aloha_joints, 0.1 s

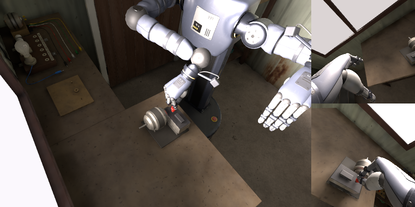R joints 93 -9 -93 90 -122 97 -72, 466 158 940, 1 2 -100, 99 -17 1, 0, tips 16 44 123, 25 49 125, 6 44 67, -9 41 59, -21 40 54. L joints 12 96 28 108 96 -91 20, 411 447 1172, 0 0 -100, -100 0 0, 96, tips 15 12 123, 21 -106 124, 4 -106 125, -13 -107 122, -28 -104 102. Torso joints 634. Base. Camera 905 433 1652, -44 -38 -81, -71 71 5
[0.216, 1.669, 0.485, 1.883, 1.673, -1.594, 0.357, 1.00, 0.015, 0.012, 0.123, 0.021, -0.106, 0.124, 0.004, -0.106, 0.125, -0.013, -0.107, 0.122, -0.028, -0.104, 0.102, 1.628, -0.164, -1.629, 1.570, -2.135, 1.698, -1.258, 0.00, 0.016, 0.044, 0.123, 0.025, 0.049, 0.125, 0.006, 0.044, 0.067, -0.009, 0.041, 0.059, -0.021, 0.040, 0.054, 0.634, 0.000, 0.000, 0.000]

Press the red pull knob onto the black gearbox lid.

[0.199, 1.691, 0.481, 1.871, 1.685, -1.571, 0.354, 1.00, 0.015, 0.012, 0.123, 0.021, -0.106, 0.124, 0.004, -0.106, 0.125, -0.013, -0.107, 0.122, -0.028, -0.104, 0.102, 1.612, -0.165, -1.653, 1.557, -2.139, 1.686, -1.265, 0.00, 0.017, 0.057, 0.119, 0.019, 0.037, 0.120, 0.006, 0.044, 0.064, -0.010, 0.041, 0.057, -0.021, 0.040, 0.053, 0.633, 0.000, 0.000, 0.000]
